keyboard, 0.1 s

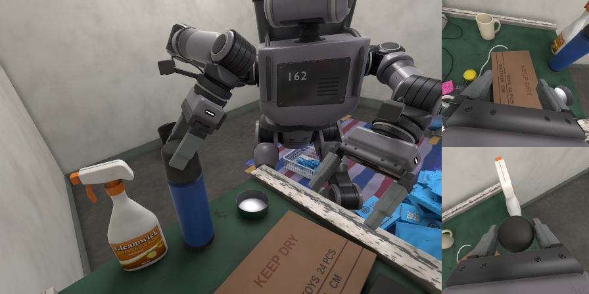R -114 220 388, -62 77 -17, -27 -1 96, 72. L 167 287 284, -67 65 -37, -48 0 88, 94. Camera 477, -6 49 87, 99 12 0

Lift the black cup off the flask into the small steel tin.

R> x10
